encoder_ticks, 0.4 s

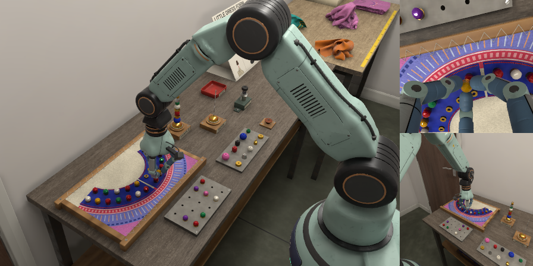R joints 16 34 100 3 39 -44, 471 -138 878, -2 0 -100, 90 44 -2, 12, tips 0 -14 145, 12 7 145, -12 7 145. Torso joints 278. Base. Camera 244 612 1646, 11 -77 -62, -98 -18 5
2225,2437,3191,2082,2492,1546,12,0,-14,145,12,7,145,-12,7,145,278,0,0,2048

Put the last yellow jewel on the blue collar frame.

2226,2500,3076,2081,2539,1574,0,0,-12,144,7,5,142,-7,5,142,278,0,0,2048
